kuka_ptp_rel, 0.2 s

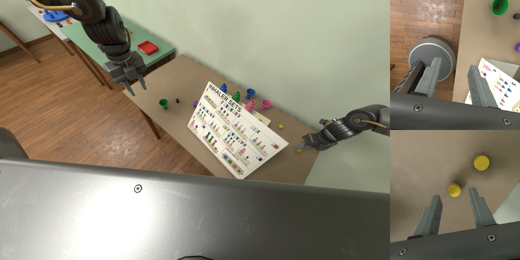R joints 85 68 -122 92 -53 -3 -66, 410 -546 889, 0 0 -100, -1 -100 0, 40. L joints 122 36 -117 118 -72 19 34, 471 261 1170, 0 0 -100, 71 -71 0, 40. Torso joints 864. Camera 115 6 1541, 47 4 -88, 9 -100 0

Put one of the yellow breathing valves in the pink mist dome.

R: PTP_REL {A1 -2.13, A2 -1.06, A3 -0.09, A4 -1.39, A5 2.04, A6 -0.08, A7 -0.15}
L: PTP_REL {A1 -0.04, A2 -0.03, A3 -0.04, A4 -0.15, A5 0.01, A6 0.02, A7 -0.12}
